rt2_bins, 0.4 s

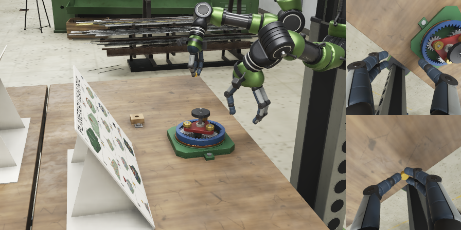R 345 -287 73, 0 -1 -100, -71 -71 1, 7, tips 0 -12 144, 12 10 146, -12 12 146. L 428 269 131, 0 -1 -100, 50 -86 1, 64, tips 0 41 145, 12 -40 147, -12 -39 147. Base. Camera 1010 1247 622, -32 -86 -41, -94 35 0

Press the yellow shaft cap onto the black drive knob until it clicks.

0 156 202 142 128 130 152 255 128 128 128 128 128 128 128 128 128 99 163 116 129 128 148 125 128 128 128 128 128 128 128 128 128 128 128 128
